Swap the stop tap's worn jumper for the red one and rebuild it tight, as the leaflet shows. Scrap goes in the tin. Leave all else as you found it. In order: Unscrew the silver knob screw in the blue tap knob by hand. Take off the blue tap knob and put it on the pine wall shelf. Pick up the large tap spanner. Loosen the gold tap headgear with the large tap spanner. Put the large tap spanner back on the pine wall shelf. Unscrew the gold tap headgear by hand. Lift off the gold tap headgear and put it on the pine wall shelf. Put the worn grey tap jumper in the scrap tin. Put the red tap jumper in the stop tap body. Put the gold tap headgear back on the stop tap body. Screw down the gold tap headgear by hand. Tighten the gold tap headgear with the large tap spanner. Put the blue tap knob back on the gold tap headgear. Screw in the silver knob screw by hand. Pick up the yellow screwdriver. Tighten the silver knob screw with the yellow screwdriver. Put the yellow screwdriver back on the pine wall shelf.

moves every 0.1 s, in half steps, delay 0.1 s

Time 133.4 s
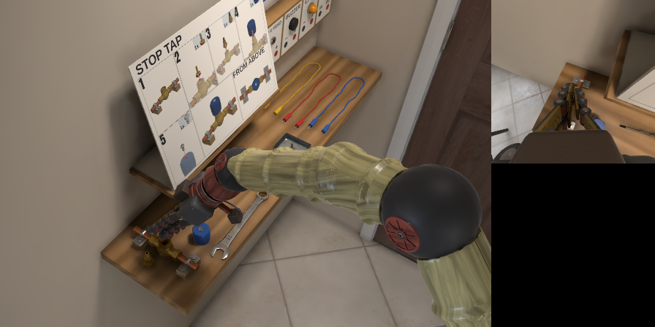C548 R463737414442581511518500598004e558622339

R504496499
hold
hold
hold
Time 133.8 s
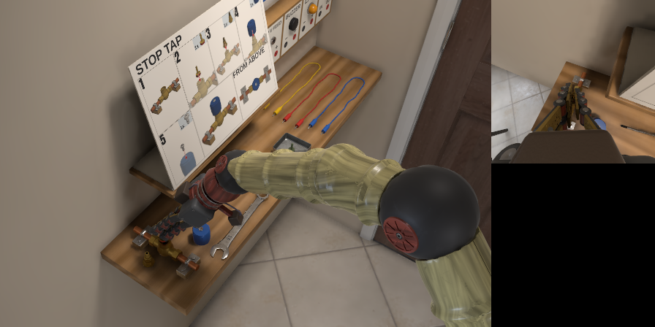C548 R463738414442581511519500598004e558623339

R501500498
R504502499
R504504499
R502506499
R501508498
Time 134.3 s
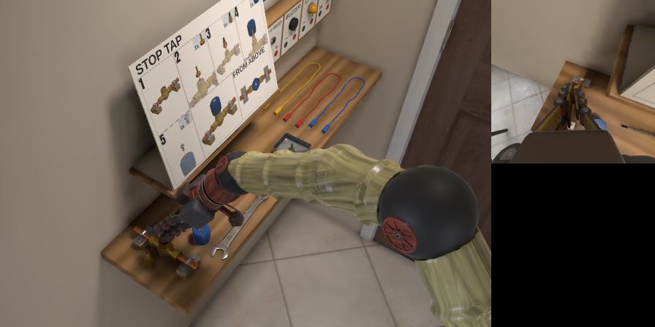C548 R463739414442581511519500598004e558623340

R501508498
R502508499
R502506499
R502508499
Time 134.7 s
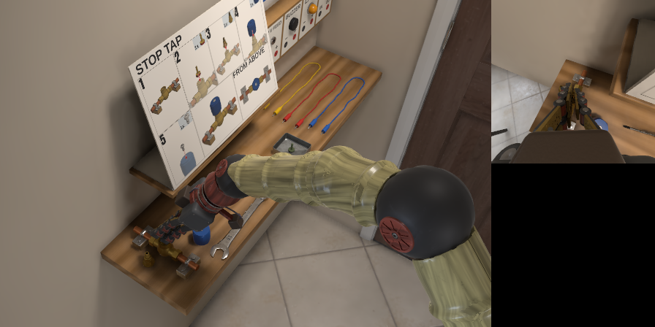C548 R463741414442581511519500598004e557624341

R502506499
R502506499
R502498499
hold
